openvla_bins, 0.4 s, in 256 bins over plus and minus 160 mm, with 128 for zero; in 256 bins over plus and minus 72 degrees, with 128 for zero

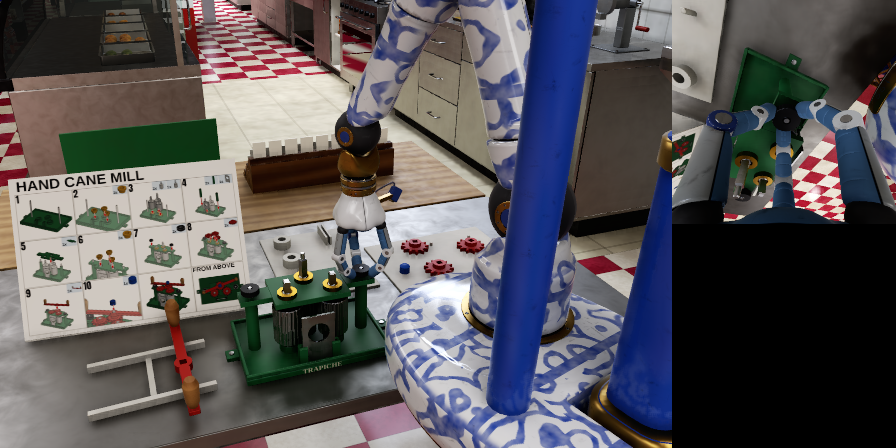R 42 77 1087, 3 90 44, 22 42 -88, 24, tips 0 -18 146, 19 12 146, -17 9 146. Base. Camera 689, -1 -90 -44

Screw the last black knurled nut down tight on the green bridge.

129 128 129 129 200 164 15 128 133 124 122 125 122 134 124 122 128 128 128
